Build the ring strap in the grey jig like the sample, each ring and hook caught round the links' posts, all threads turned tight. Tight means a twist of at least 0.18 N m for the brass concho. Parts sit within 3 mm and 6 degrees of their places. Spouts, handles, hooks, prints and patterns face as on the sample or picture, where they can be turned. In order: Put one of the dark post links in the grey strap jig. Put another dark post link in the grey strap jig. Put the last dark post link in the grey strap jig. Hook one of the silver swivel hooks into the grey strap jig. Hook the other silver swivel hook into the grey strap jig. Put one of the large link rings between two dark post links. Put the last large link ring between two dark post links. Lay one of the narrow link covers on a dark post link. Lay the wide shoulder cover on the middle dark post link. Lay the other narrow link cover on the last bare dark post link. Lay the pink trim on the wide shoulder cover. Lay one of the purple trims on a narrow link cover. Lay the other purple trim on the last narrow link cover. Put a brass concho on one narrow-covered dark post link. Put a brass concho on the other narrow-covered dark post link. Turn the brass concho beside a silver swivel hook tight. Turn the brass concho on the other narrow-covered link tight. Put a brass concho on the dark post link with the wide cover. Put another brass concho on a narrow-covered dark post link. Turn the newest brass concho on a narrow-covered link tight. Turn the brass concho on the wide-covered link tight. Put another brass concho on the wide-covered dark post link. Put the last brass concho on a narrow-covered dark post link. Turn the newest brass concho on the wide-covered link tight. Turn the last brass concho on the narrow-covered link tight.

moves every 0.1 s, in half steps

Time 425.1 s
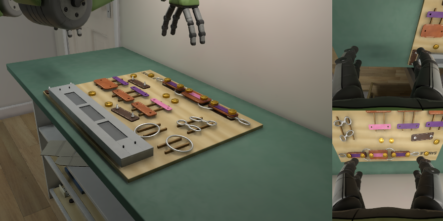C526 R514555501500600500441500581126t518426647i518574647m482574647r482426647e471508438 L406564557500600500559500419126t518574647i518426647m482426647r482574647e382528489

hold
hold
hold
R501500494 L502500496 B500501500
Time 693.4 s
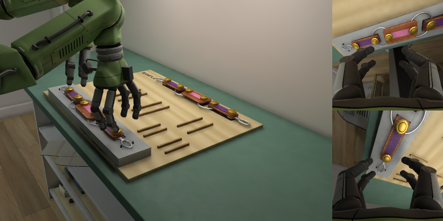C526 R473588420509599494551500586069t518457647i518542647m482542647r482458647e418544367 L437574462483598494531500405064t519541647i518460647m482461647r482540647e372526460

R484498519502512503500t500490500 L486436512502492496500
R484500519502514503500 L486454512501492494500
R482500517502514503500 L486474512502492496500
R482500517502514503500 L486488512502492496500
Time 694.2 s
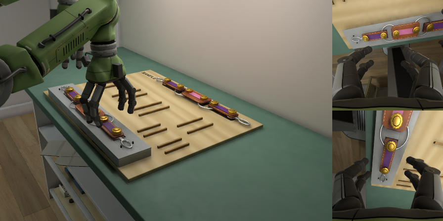C526 R466588428505600496567500574084t518450647i518550647m482550647r482450647e421545369 L432565467491599496542500409069t519543647i518457647m482458647r482543647e365522459

R482498517504512502500 L485500510503492493500
R484500519502512503500 L488500511504492495500
R484500519502514503500 L488500511504492495500
R484500519502514503500 L486500512502492496500
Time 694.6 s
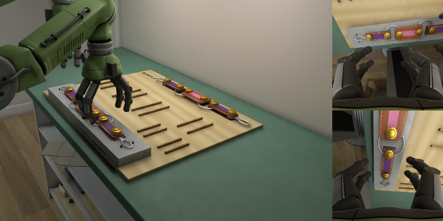C526 R463588431503600497573500569084t518450647i518550647m482550647r482450647e423546370 L430566469495600497546500411069t519543647i518457647m482458647r482543647e360524459

R484500519504514502500 L486500512502492496500
R485500517504512502500 L486500512504494495500
R484504516504512502500 L488500511504494495500
R483508514501512502500 L488500508502494496500
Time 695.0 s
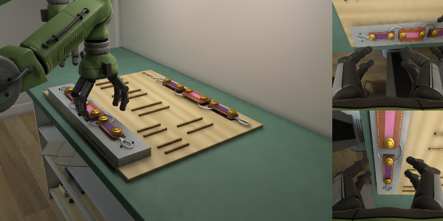C526 R459589436501600499579500561084t518450647i518550647m482550647r482450647e424546370 L427566472499600499551500414069t519543647i518457647m482458647r482543647e356525457

R488506511501510502500 L492500506502494496500
R493504507 L495500503
hold
L498500501
hold
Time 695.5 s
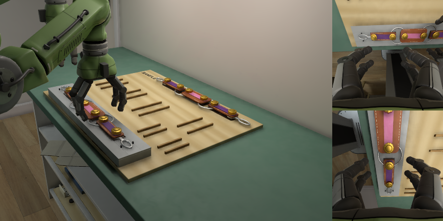C526 R458590437500600500581500558084t518450647i518550647m482550647r482450647e425547371 L426566472500600500553500415069t519543647i518457647m482458647r482543647e355526457

hold
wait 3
R500504500500502500500
R500508500
R500516500
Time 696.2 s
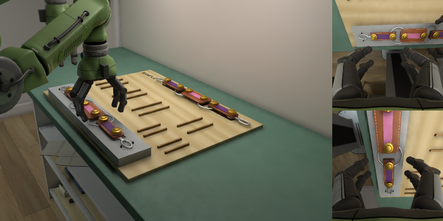C526 R458591437500600500582500558084t518450647i518550647m482550647r482450647e424547371 L426566472500600500553500415069t519543647i518457647m482458647r482543647e355526457

R500524500502500499500
R499528498
R499528498
R499520498
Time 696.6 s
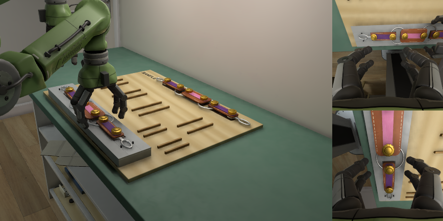C526 R458596437500600500582500558084t518450647i518550647m482550647r482450647e424548369 L426566472500600500553500415069t519543647i518457647m482458647r482543647e355526457

R500510500
R499502498
R496500498
R494500495
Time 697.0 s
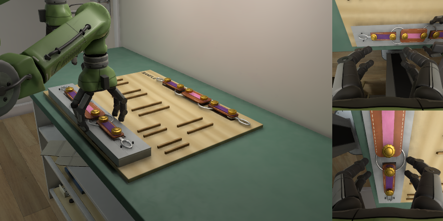C526 R458598437501600500582499558084t518450647i518550647m482550647r482450647e424548369 L426566472500600500553500415069t519543647i518457647m482458647r482543647e355526457

R494500495
R494500495
R495500496
R496500498
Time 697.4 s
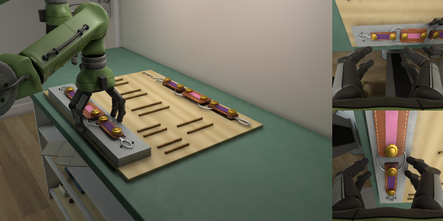C526 R457598436501600500582499558085t518450647i518551647m482551647r482450647e423548368 L426566472500600500553500415069t519543647i518457647m482458647r482543647e355526457

hold
R501498502
R504496502
R504496502
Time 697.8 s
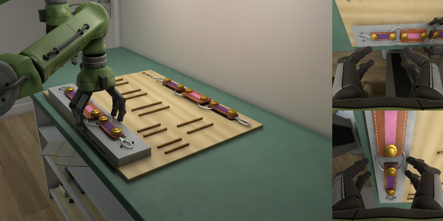C526 R457597436500600500582499558085t518450647i518551647m482551647r482450647e423548368 L426566472500600500553500415069t519543647i518457647m482458647r482543647e355526457

hold
hold
hold
R499494498
R499484498
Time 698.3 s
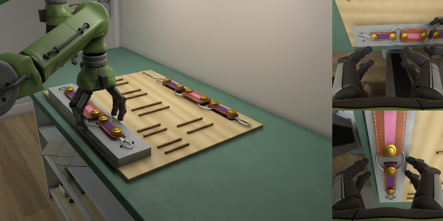C526 R457596436500600500582499558085t518450647i518551647m482551647r482450647e423548368 L426566472500600500553500415069t519543647i518457647m482458647r482543647e355526457

R500466500
R502446499500498500500
R505432497500494500500
R510426493500488500500
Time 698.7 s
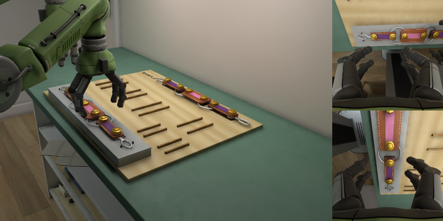C526 R458587436501600501581499559085t518450647i518551647m482551647r482450647e424546370 L426566472500600500553500415069t519543647i518457647m482458647r482543647e355526457

R518424490498480501500
R521424488498474501500
R521430485498474501500
R518438488500476500500
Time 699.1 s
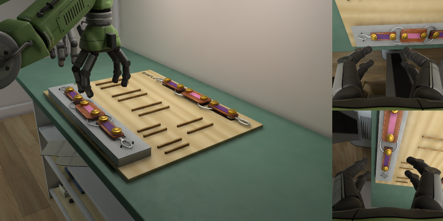C526 R462570433499600500569500573085t518450647i518551647m482551647r482450647e425537372 L426566472500600500553500415069t519543647i518457647m482458647r482543647e355526457

R513458494500484500500
R508478497499492498500
R504490499
Re495484493
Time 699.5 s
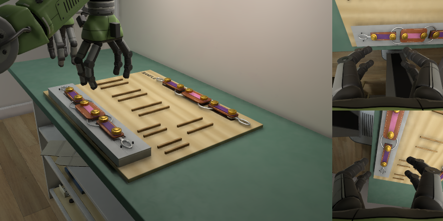C526 R464566433500600500565500576085t518450647i518551647m482551647r482450647e424531373 L426566472500600500553500415069t519543647i518457647m482458647r482543647e355526457

Re494488495
Re494490495
Re495494496
Re495494496
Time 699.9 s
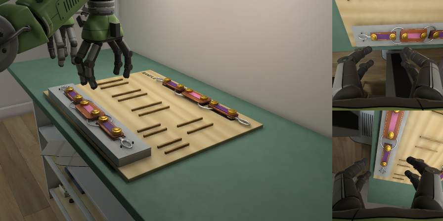C526 R464566433500600500565500576085t518450647i518551647m482551647r482450647e424530373 L426566472500600500553500415069t519543647i518457647m482458647r482543647e355526457

hold
hold
Re497494495
Re497494495
